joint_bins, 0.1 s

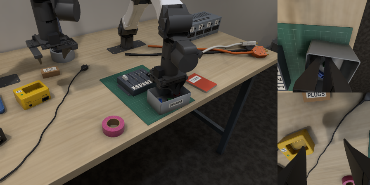R joints 47 -1 107 74 90 50, 198 -99 114, 0 1 -100, 4 100 1, 75. L joints 18 43 67 71 90 -80, 493 206 29, -1 0 -100, 99 -14 -1, 10. Camera 881 -268 464, -63 50 -60, 60 80 3

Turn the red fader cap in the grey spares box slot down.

128 128 128 128 128 128 255 128 128 117 137 128 129 22
